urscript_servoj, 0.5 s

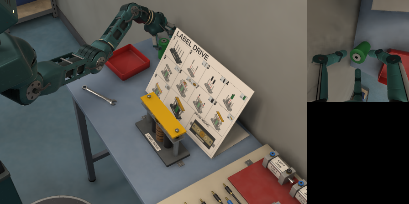R joints -18 60 48 -37 -60 -126, 769 150 109, 37 2 -93, -83 46 -32, 63, tips 0 -40 152, 34 20 153, -34 20 153. Torso joints 611. Base. Camera -194 -910 1263, 44 51 -74, 76 -65 1
servoj([-0.3151, 1.0425, 0.8388, -0.6441, -1.0440, -2.1984])
rq_move(146)
set_thumb([0.000, -0.040, 0.152])
set_index([0.034, 0.020, 0.153])
set_middle([-0.034, 0.020, 0.153])
set_torso([0.611])
set_base([0.000, 0.000, 0.0000])

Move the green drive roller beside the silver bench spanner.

servoj([-0.3058, 1.0428, 0.7188, -0.6870, -0.9424, -2.1167])
set_thumb([0.000, -0.041, 0.153])
set_index([0.035, 0.020, 0.153])
set_middle([-0.035, 0.020, 0.153])
